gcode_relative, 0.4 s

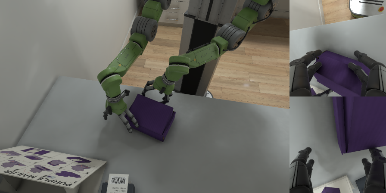R 660 -105 853, 16 13 -98, 0 99 14, 126, tips 19 -75 146, 18 86 141, -18 75 146, -18 -75 146. L 468 -28 878, 14 -34 -93, -21 91 -37, 82, tips 18 49 147, 18 -49 146, -18 -53 146, -18 37 146. Base. Camera 929 237 1643, -47 -33 -82, -53 84 -3

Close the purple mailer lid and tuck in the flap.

T1 G91 G1 X1.6 Y-0.3 Z-0.1
T1 M100 (index) 0.0 -7.7 3.5
T2 G91 G1 X-16.2 Y5.1 Z2.8 A5.9 B-0.8 C-3.4 S78.4
T2 M100 (thumb) 0.0 -2.3 -0.1
T2 M100 (index) 0.0 3.3 0.0
T2 M100 (middle) 0.0 -0.4 -0.3
T2 M100 (ring) 0.0 8.6 0.2
